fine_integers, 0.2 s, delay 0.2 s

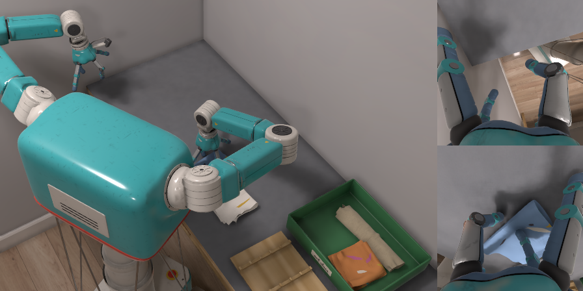R 392 -85 14, -1 -2 -100, -29 -96 2, 33, tips 0 -23 123, 96 0 108, 0 23 123, -96 0 109. L 386 389 182, 8 -13 -99, 4 -99 13, 69, tips 0 41 123, 97 0 108, 0 -42 123, -96 0 109. Base. Camera -641 -709 1484, 57 32 -76, 51 -86 2
39177,-8496,1381,30861,-4497,-182,3257,0,-2312,12270,9644,0,10833,0,2285,12284,-9607,0,10859,38639,38859,18198,30101,714,1122,6948,0,4135,12324,9651,0,10818,0,-4153,12308,-9616,0,10858,0,0,0

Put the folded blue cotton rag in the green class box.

39140,-8564,1138,30872,-4510,-182,2575,0,-1912,12370,9652,0,10825,0,1947,12353,-9674,0,10799,38661,38853,18186,30102,715,1118,6994,0,4158,12326,9658,0,10810,0,-4212,12311,-9677,0,10831,0,-2,4
